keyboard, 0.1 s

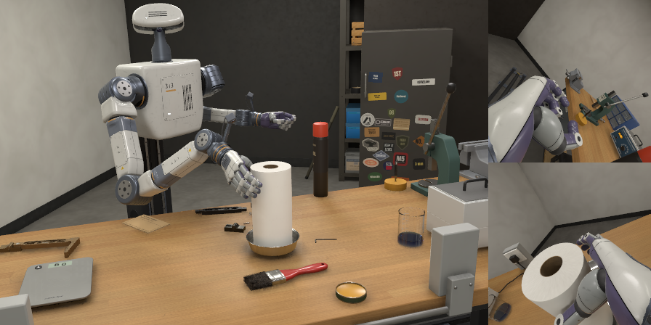R 42 412 1283, 86 48 -16, -17 -2 -99, 96, tips 14 -33 110, 21 127 109, 4 126 112, -12 124 110, -29 117 92. L 172 400 2027, 55 9 -83, -83 0 -55, 15, tips 18 -26 107, 17 -68 108, 7 -43 74, -10 -40 66, -22 -39 59. Base. Camera 619, -1 27 96, 100 4 0

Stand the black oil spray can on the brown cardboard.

R> a4 r3 w2 ring 0 1 -1
